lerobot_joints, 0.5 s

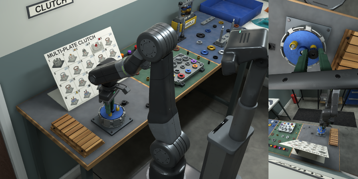R joints -6 19 106 0 55 167, 423 -24 964, 0 0 -100, -34 94 0, 23. Torso joints 434. Base. Camera -395 713 1945, 53 -58 -62, -73 -69 2
{"j1.pos": -6.4, "j2.pos": 19.2, "j3.pos": 106.3, "j4.pos": 0.2, "j5.pos": 54.6, "j6.pos": 166.6, "grip.pos": 21, "t1.pos": 434.2, "forward.pos": 0.0, "left.pos": 0.0, "turn_left.pos": 0.0}

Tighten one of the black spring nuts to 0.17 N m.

{"j1.pos": -6.7, "j2.pos": 19.1, "j3.pos": 106.8, "j4.pos": -0.2, "j5.pos": 53.8, "j6.pos": 165.9, "grip.pos": 34, "t1.pos": 434.2, "forward.pos": 0.0, "left.pos": -0.1, "turn_left.pos": 0.0}
